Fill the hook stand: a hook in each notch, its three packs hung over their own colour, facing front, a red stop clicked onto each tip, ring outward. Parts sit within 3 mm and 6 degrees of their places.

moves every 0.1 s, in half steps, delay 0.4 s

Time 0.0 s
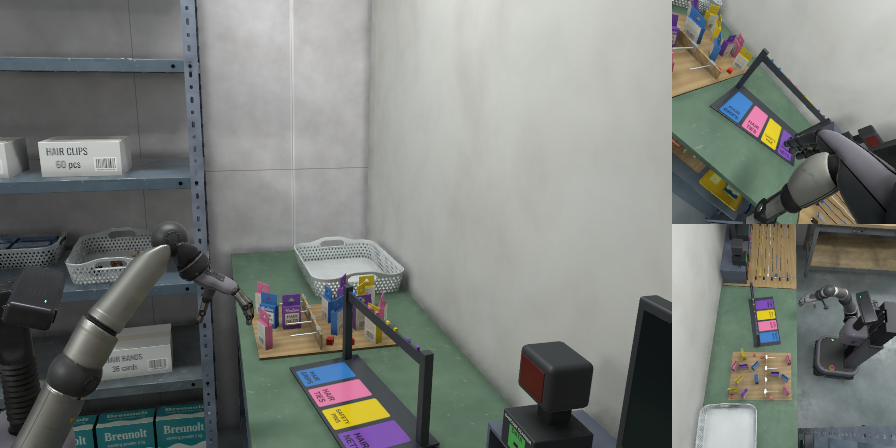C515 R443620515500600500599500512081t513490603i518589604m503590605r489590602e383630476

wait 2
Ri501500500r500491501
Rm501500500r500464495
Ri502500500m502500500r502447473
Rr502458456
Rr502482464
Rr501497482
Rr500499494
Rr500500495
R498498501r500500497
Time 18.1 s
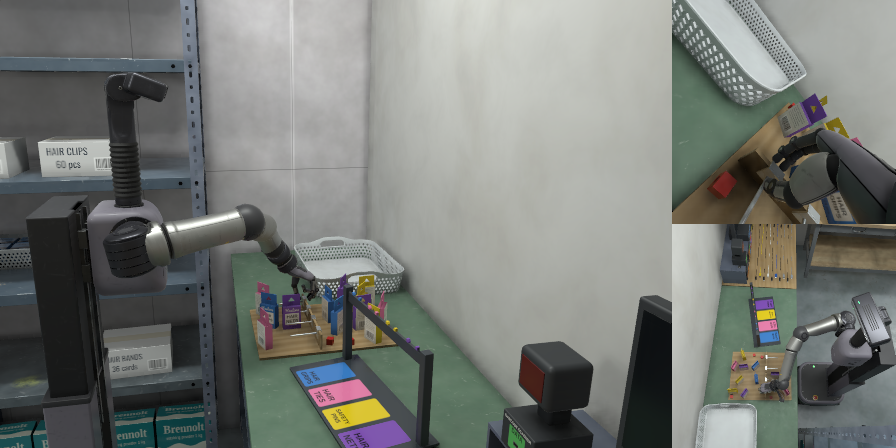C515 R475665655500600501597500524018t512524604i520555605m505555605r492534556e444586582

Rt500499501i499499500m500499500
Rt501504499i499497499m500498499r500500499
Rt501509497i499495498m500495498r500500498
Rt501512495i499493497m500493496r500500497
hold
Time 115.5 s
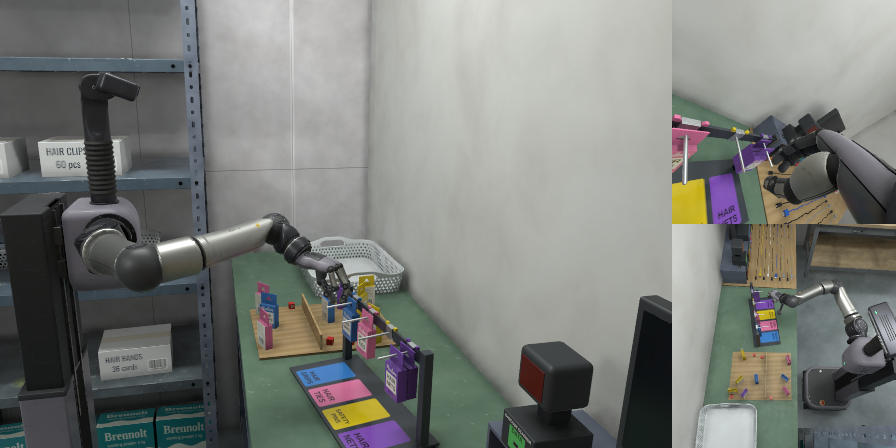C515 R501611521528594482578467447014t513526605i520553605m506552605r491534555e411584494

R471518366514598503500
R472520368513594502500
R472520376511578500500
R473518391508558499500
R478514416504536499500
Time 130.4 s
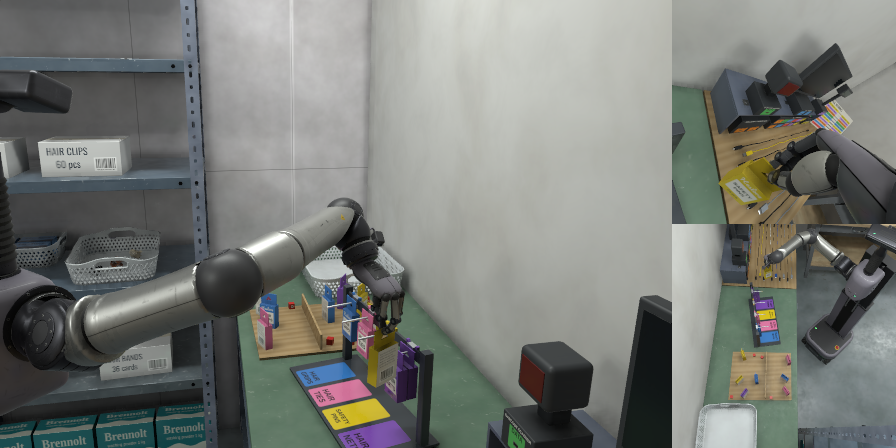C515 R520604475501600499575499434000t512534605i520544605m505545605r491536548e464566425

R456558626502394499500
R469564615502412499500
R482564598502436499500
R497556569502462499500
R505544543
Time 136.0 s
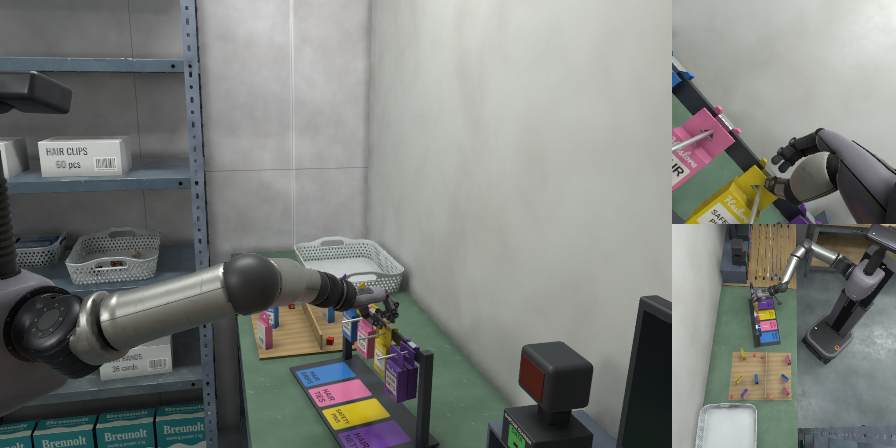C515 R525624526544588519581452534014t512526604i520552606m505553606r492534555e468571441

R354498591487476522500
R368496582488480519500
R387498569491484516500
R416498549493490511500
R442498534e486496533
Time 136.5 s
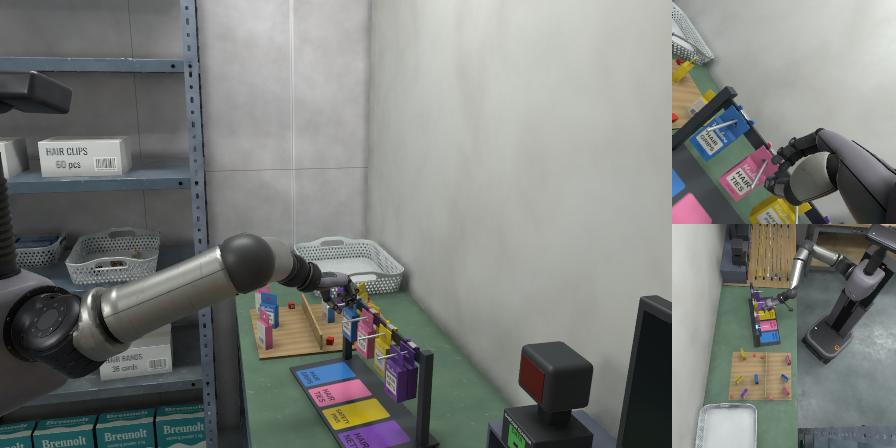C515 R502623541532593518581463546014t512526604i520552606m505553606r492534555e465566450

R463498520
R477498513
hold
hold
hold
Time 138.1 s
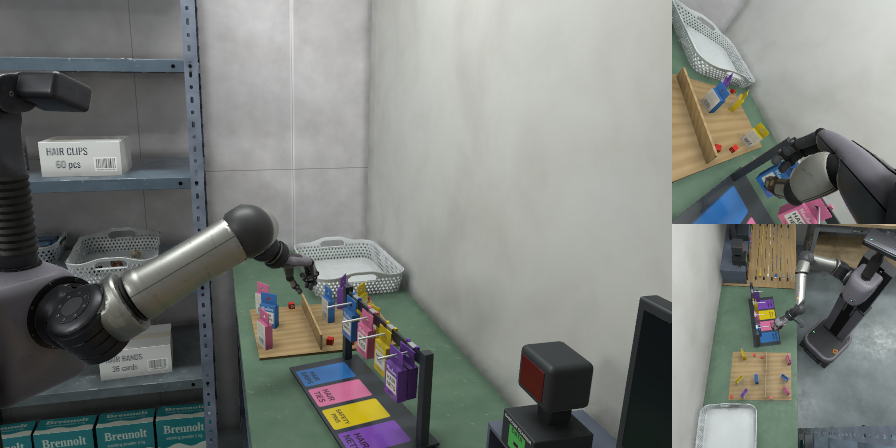C515 R482623570520597515579475556014t512526604i520552606m505553606r492534555e463562476

B554516501
B547514501
B537511501
B525507501
B512503501
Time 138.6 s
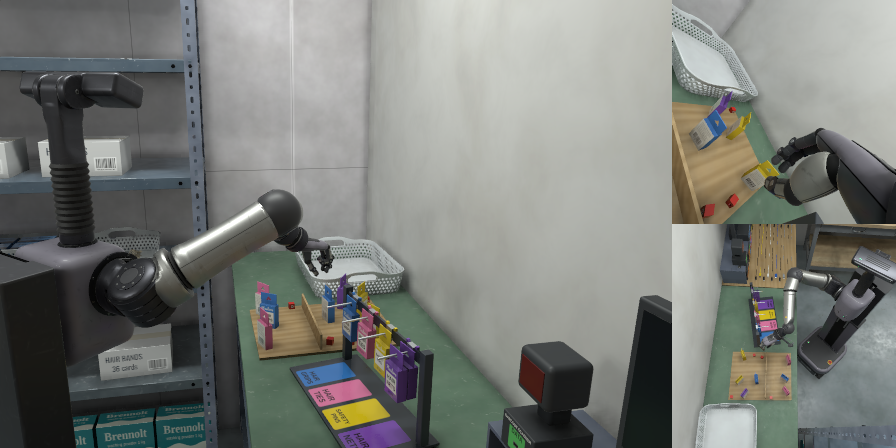C515 R491623606520597515578475557014t512526604i520552606m505553606r492534555e473562514

hold
hold
hold
hold
R486506514
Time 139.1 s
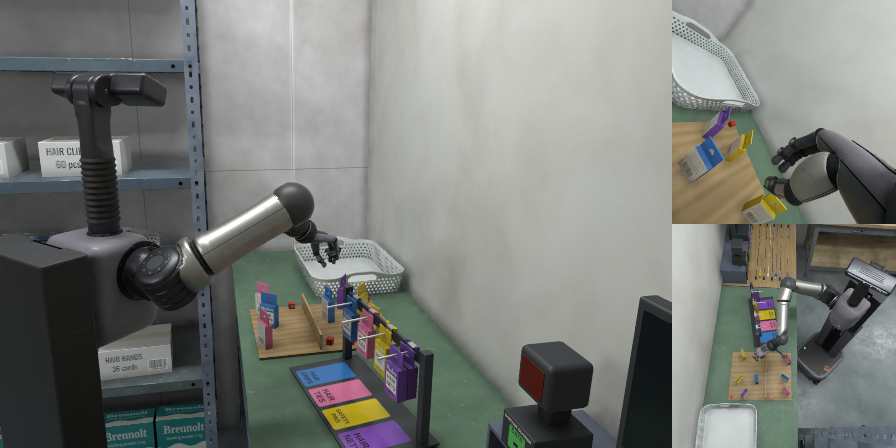C515 R494623617520597515578475557014t512526604i520552606m505553606r492534555e477562525

R467510520498498501500
R436520536496494506500
R411530553493490509500
R390540567490486512500e462518577
R378548576488482515500e457526586
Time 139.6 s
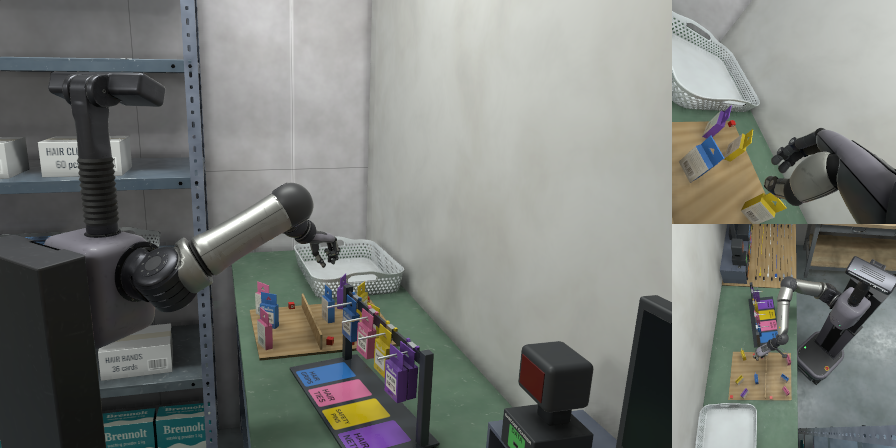C515 R493624618520597515578475557014t512526604i520552606m505553606r492534555e476562527

R371550578486480516500e449534589
R370550581486480516500e441540591
R373548578486480516500e436546589
R378546574486482514500e433548579
R393542564490484512500e437546567
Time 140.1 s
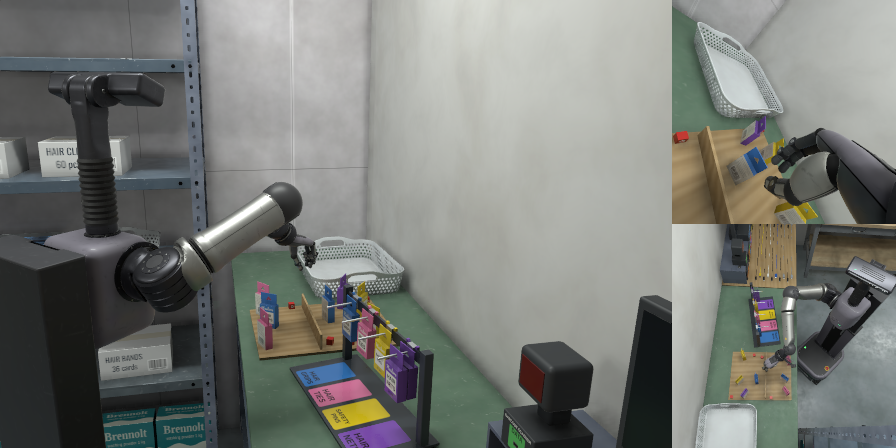C515 R475630629512599510575484564014t512526604i520552606m505553606r492534555e471564538

R411538553491488510500e441544555
R436532536e457536539
R461530521
R480522509
R492516503
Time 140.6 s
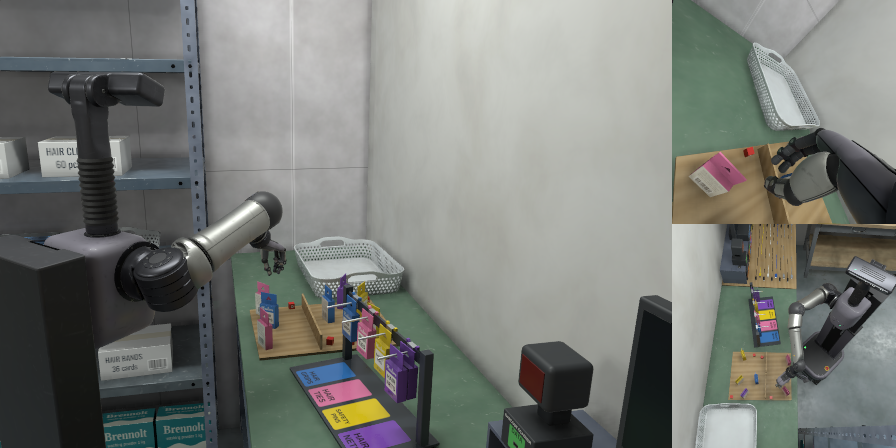C515 R450641645501600501567499575014t512526604i520552606m505553606r492534555e456574558

hold
R497504499
hold
hold
hold
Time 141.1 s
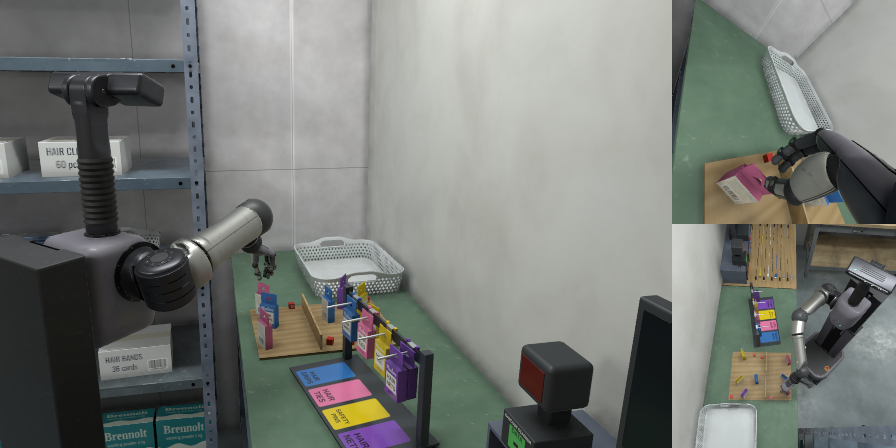C515 R445645648500600500565500576014t512526604i520552606m505553606r492534555e452578561

hold
hold
R499498498
R501498496
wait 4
R497512497
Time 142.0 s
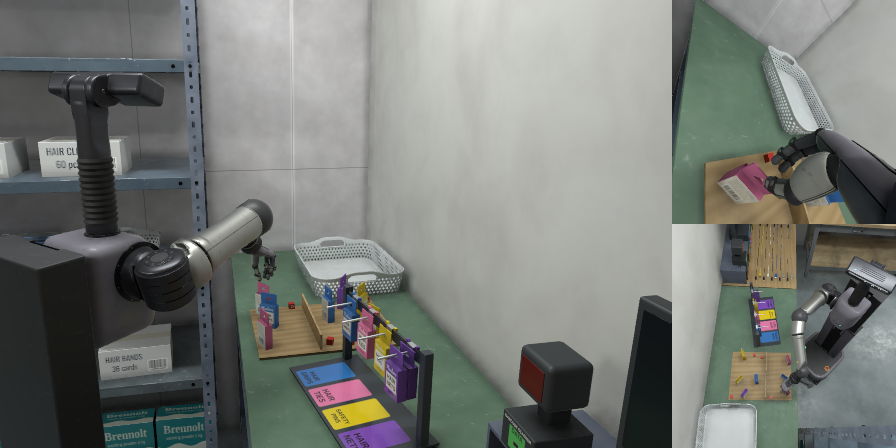C515 R445646648500600500565500576014t512526604i520552606m505553606r492534555e452578561

R498524494
R498530494
R499524496
hold
R497506499
hold
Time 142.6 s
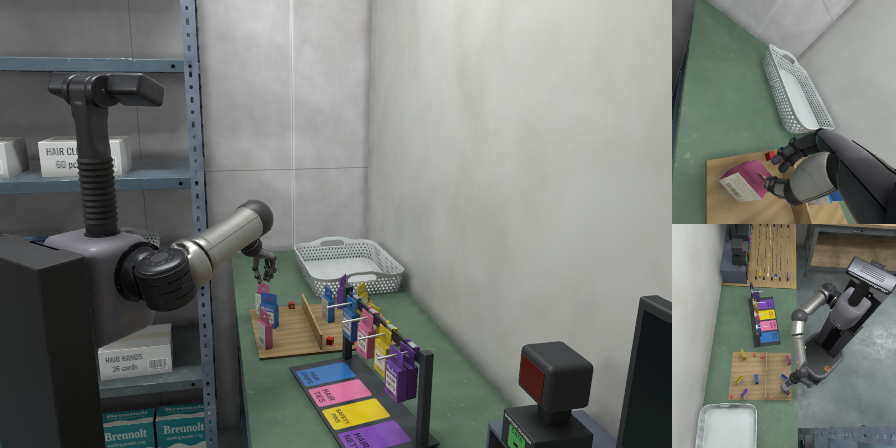C515 R445649647500600500566500576014t512526604i520552606m505553606r492534555e452579561

hold
hold
Rt500504500i500495499m500495499
Rt500505500i500494499m500494499
Ri500495500m500494500
Rt500504500i500496500m500495500
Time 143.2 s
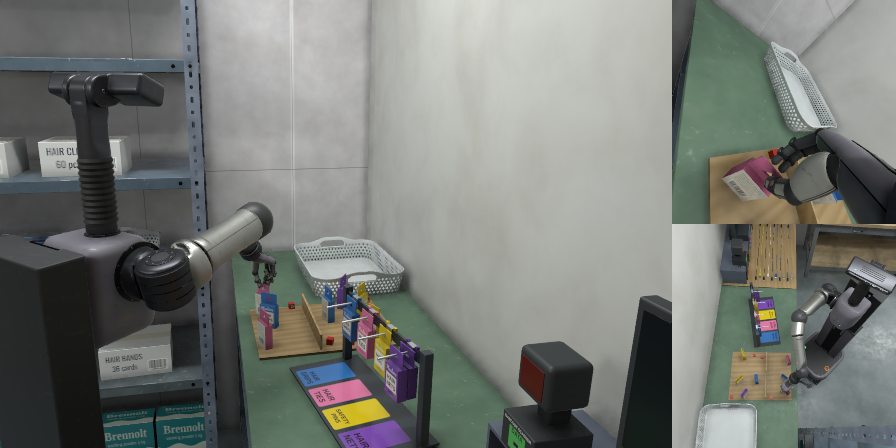C515 R445651647500600500565500576014t512526604i520552606m505553606r492534555e452580561

Rt500504500i500496500m500495500
Rt500504500i500495500m500496500
Rt500501500i499499500m500499500
Rt501506498i499498499m500498498r500500499
R499496498t501508497m500497498r500500497
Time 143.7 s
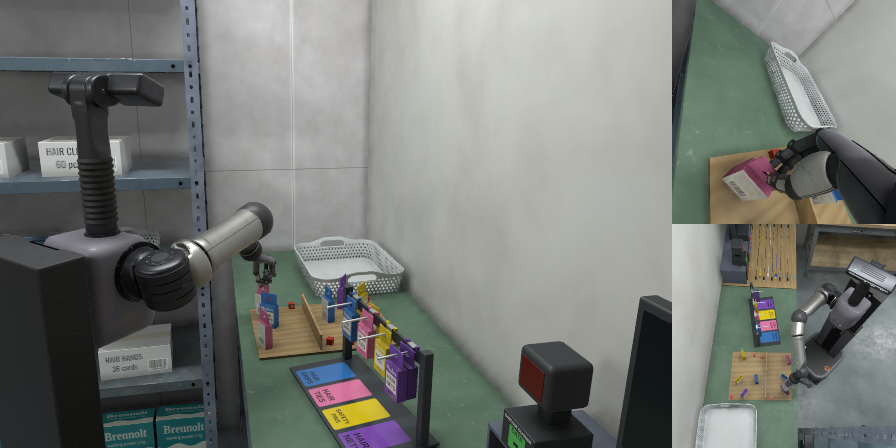C515 R445651647500600500565500576002t513531604i520545605m505545605r492534555e452580561

R503480497t501509497i499497498m500496498
R510462492i499495498
R542452474t500507498r500500498e538470469
R577454455r500500498e562464448
R613458431e585464425
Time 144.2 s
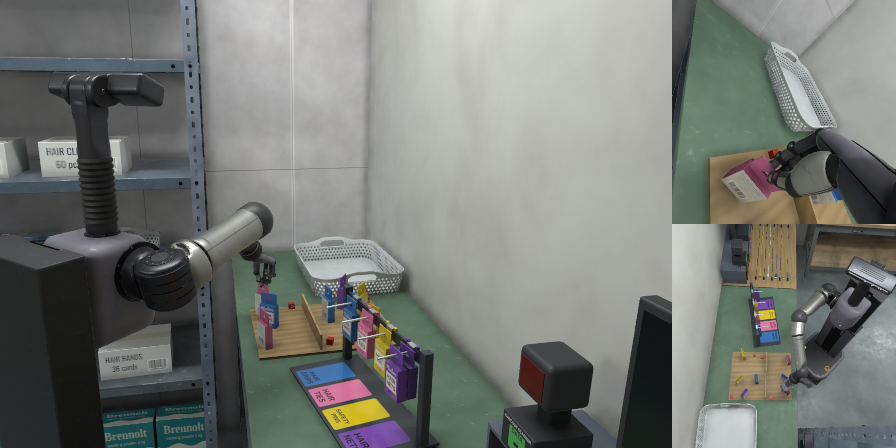C515 R445650647500600500565500576000t513533604i520545605m505544605r492534553e452580561

R629462411i499497499r500500498e595464404
R617466381e596458383
R591470357e590458366
R556474337r500501499e579460353
R527478327500498500500e567470344
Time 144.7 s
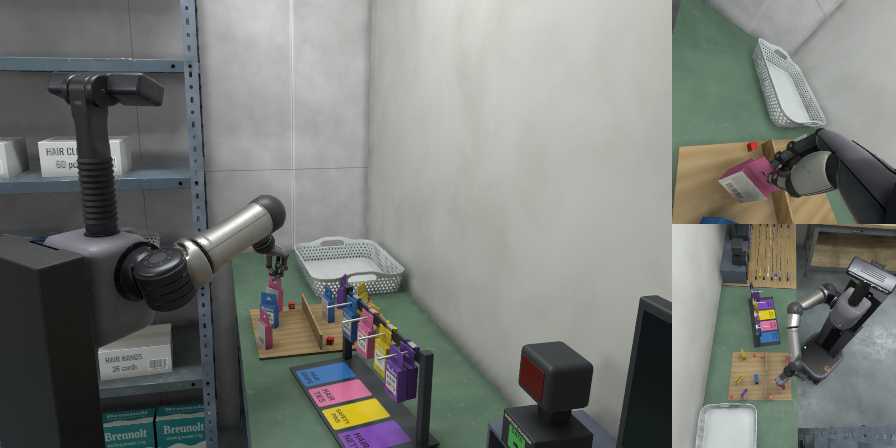C515 R458643640500600500565500576000t512533605i520544605m505544605r492534551e460574554

R509482331498486501500e556486337
R499484345498468501500e548506332
R495488368498442501500r500501499
R494490388498420501500
R495490404498404501500
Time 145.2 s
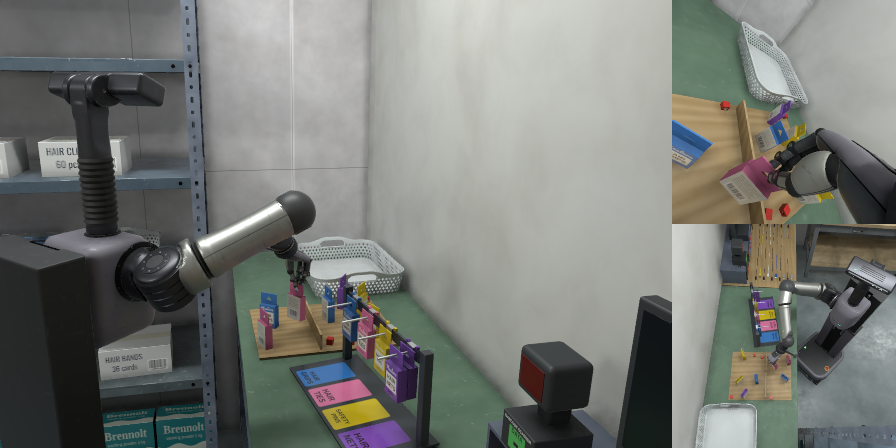C515 R474637607500600501564499577000t513533605i520544605m505544605r492535549e480566521

R498490411500396500500
R504490416500394500500
R509490418502392499500
R516488420502392499500
R520488420503392501500
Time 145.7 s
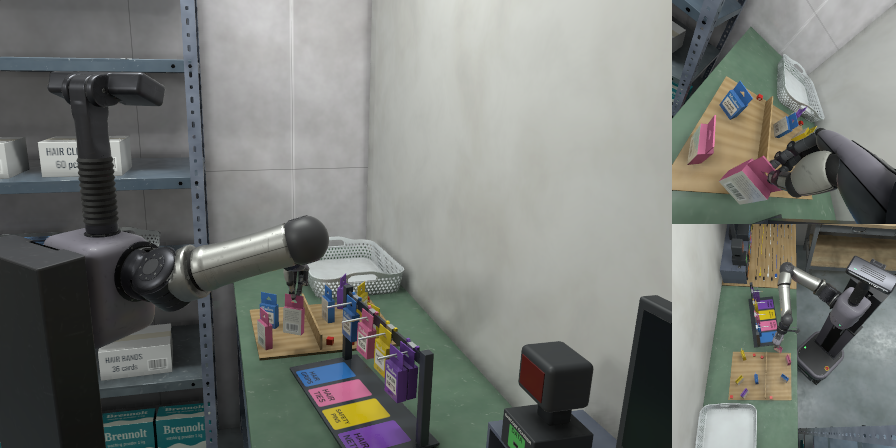C515 R473635585500600499525501597000t513533605i520544605m505544605r492536548e485571495

R527486422501392502500
R534486424501390502500
R540486428501390502500
R545484431501392502500
R548484432498392501500
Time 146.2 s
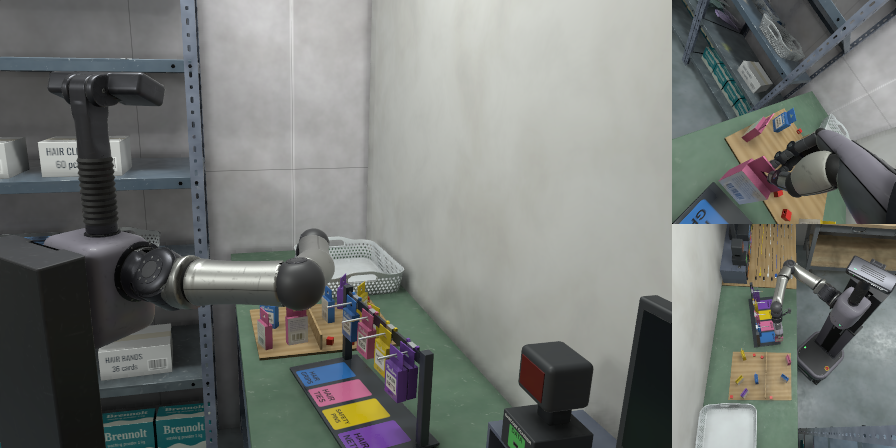C515 R477633567501600500448501585000t513533605i520544605m505544605r492536548e484586475

R550484433498392501500e509472543
R550484433498392501500e509476543
R552486432498394501500
R556484431498404501500
R557484433498418501500
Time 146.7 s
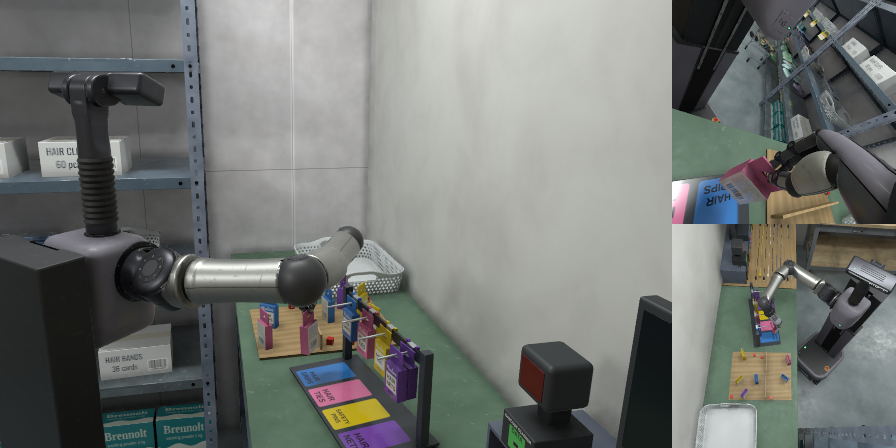C515 R485631554501600501406500535000t513533605i520544605m505544605r492536548e485584478

R551486448498444501500
R542490468497466499500
R529494487
R519496500497494499500t502507497
hold
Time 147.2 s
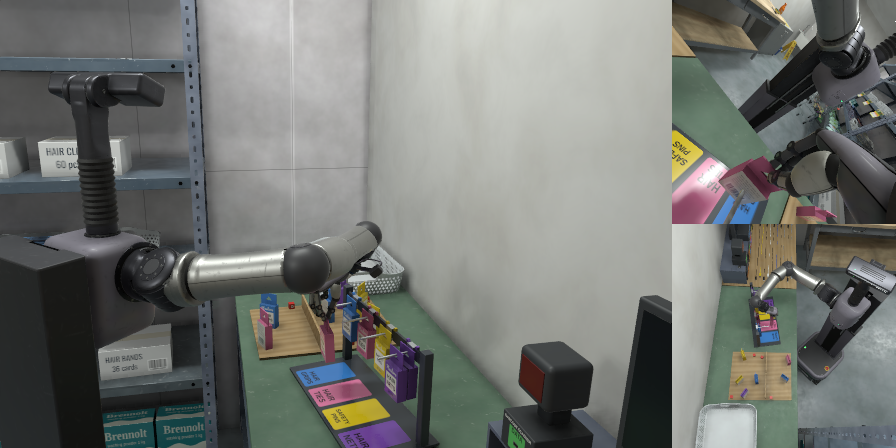C515 R496629540500600501404500470000t513533605i520544605m505544605r492536548e486581484

R505498502
hold
hold
hold
hold
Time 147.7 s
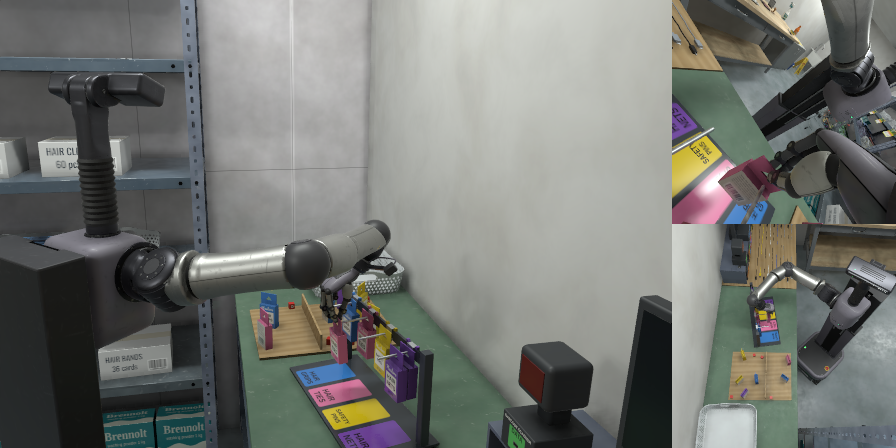C515 R501628537500600500408500461000t513533604i520544605m505544605r492536548e486580486

hold
hold
R497498503
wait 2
Rt500507498
hold
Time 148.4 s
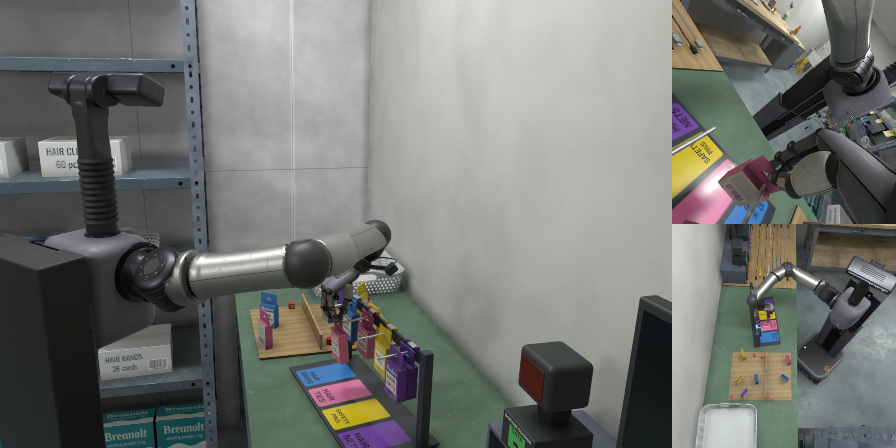C515 R501628537500600500408500461000t513533604i520544605m505544605r492536548e486579486

hold
R501500504498498507500
R505500507497494514500
R512500510495494515500
R520498514
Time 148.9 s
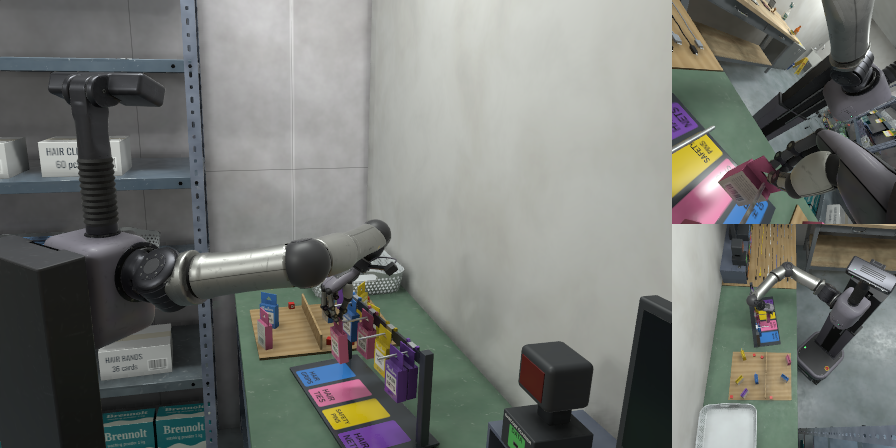C515 R501628538500600500408500461000t513533604i520544605m505544605r492536548e486579486

R531498516
R541498519
R545496520
R544498520e498486558
R533500516e497486550
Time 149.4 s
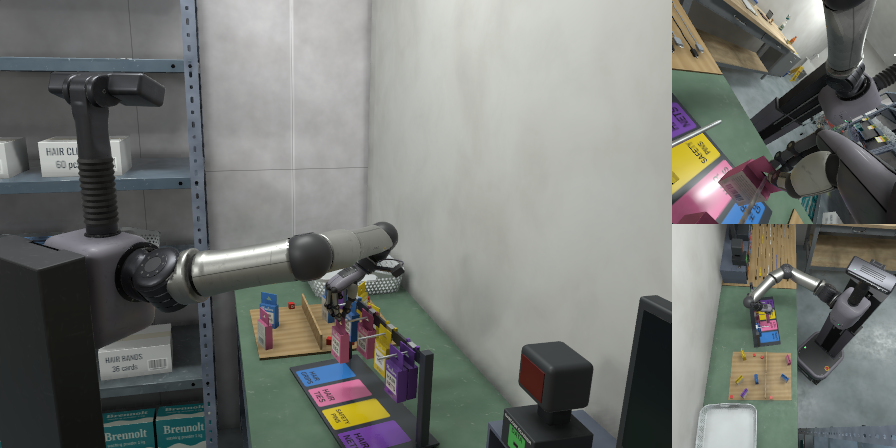C515 R504628539493600497409493459000t513533604i520544605m505544605r492536548e487578492

R523502511
hold
hold
hold
hold
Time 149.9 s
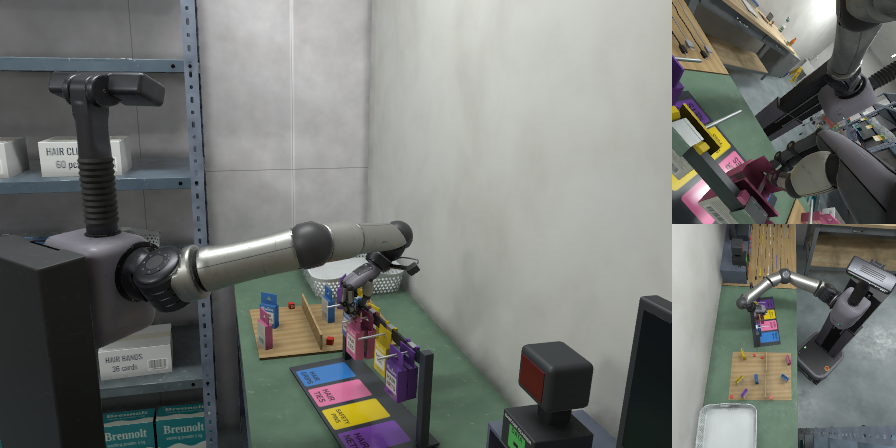C515 R513629543493600497409492459000t513533604i520544605m505544605r492536548e487575504

Rt500498500i500502500m500502500
Rm501502500
R498498501
Rt501499499i500502500m501502500
Rt500498500m500502500
hold
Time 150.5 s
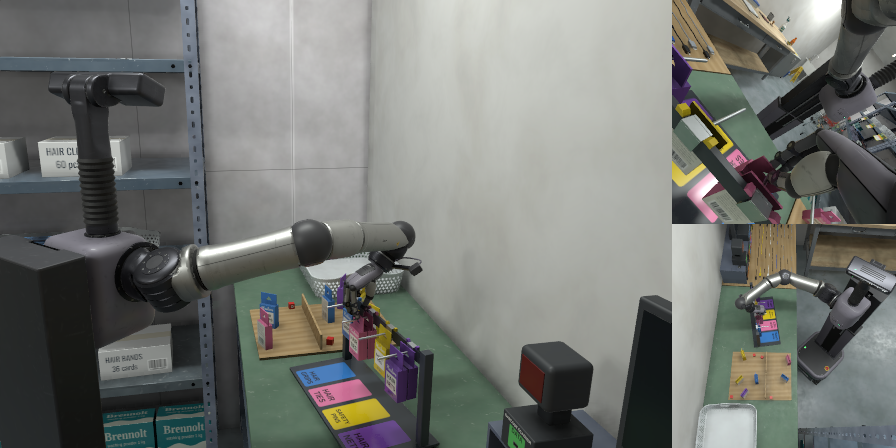C515 R513629543493600497409493458000t513532604i520545605m505545605r492536548e487575505

Ri500502500m500502500
Rt499499500m500502500
Rt499498501
Rt499499500i500502500m499502500
Rt500499501
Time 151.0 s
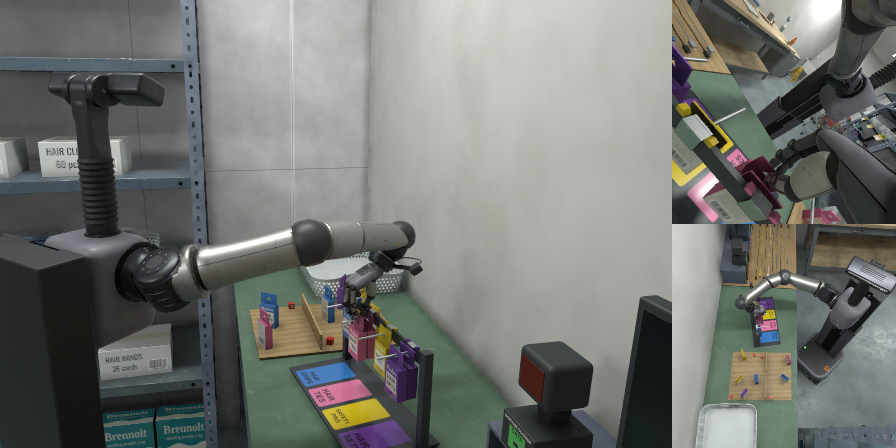C515 R513629543493600497409493458005t513530604i520547605m506547605r492536548e487575505

Rt500498501m499502500
Ri499502500
Rm499502500
R498492501t500496500i500502500m500502500r500499505
R498476501t500496499e492476507
R498464501500514500500r500499505e491470503
R497460499501536497500t500499500r500499504e493472486
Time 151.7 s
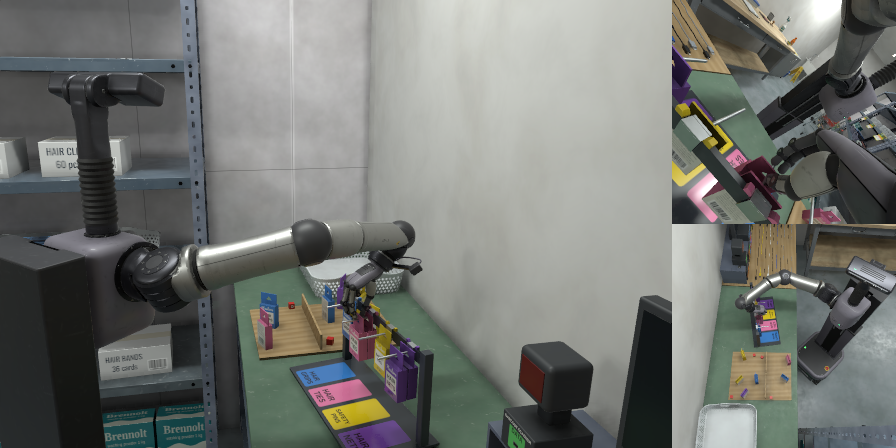C515 R513629543493600497409493458010t512529605i520551605m505551605r492536548e487575505

R497466499501560497500
R497472497501574497500
R497474497499586498500
R497470499499600498500
R496472499500590500500
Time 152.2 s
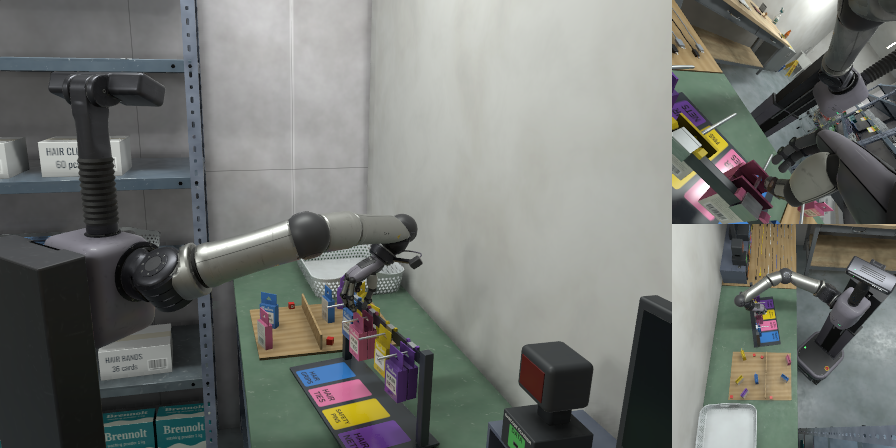C515 R513624544494600498405493468015t512525604i520553605m505553605r492534555e486572505

R494480500503562501500
R496492499
R496498501500512500500
hold
R498500501
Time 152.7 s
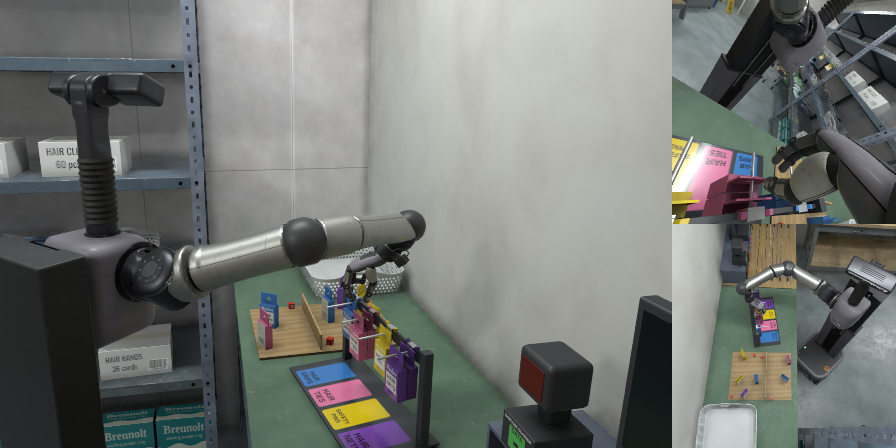C515 R513618543495600502405495531015t512526605i520553605m505553605r492534556e485571489

hold
hold
B503503500
B512512500
B523523500
B531531500
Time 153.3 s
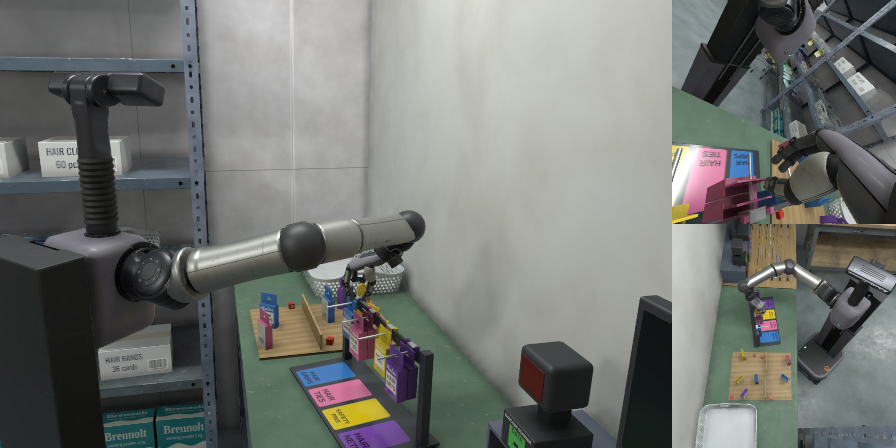C515 R513618543495600503407495536015t512526605i520553605m505553605r492534556e484572487

B533532500
B528527499
B517517499
hold
hold
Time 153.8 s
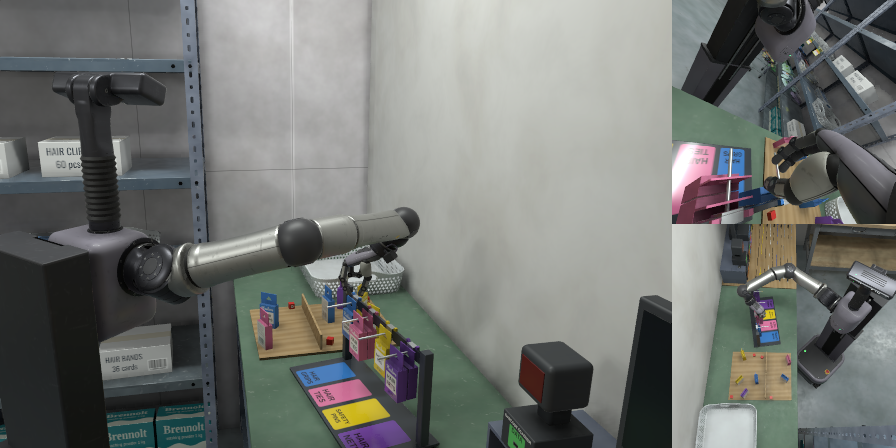C515 R510618557495600503407495535015t512526605i520553605m505553605r492534556e481572504

hold
hold
hold
hold
hold
